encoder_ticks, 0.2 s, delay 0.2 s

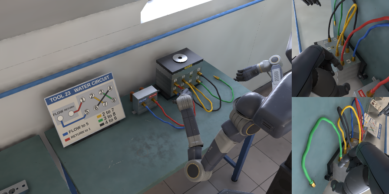R joints 28 23 13 90 54 -101 -143, 515 -318 116, 81 3 -58, -12 98 -12, 18, tips 15 23 124, 15 71 126, 6 43 74, -10 40 66, -21 39 60. L joints 72 38 -76 113 59 -61 -91, 515 179 178, 81 6 -58, 0 99 12, 18, tips 15 -23 124, 16 -70 126, 6 -43 74, -10 -40 66, -22 -39 60. Torso joints 656. Base. Camera -331 969 1220, 61 -42 -67, -57 -82 0
2362,2306,2202,3070,2659,900,416,18,15,23,124,15,71,126,6,43,74,-10,40,66,-21,39,60,2869,2480,1181,3335,2722,1355,1013,18,15,-23,124,16,-70,126,6,-43,74,-10,-40,66,-22,-39,60,656,0,0,2048

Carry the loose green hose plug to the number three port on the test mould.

2322,2430,2170,2842,2624,1028,372,18,15,24,124,16,70,125,6,43,74,-10,40,66,-21,39,59,2870,2480,1181,3335,2722,1355,1013,18,15,-24,124,16,-70,125,6,-44,74,-10,-40,66,-21,-39,60,656,0,0,2048
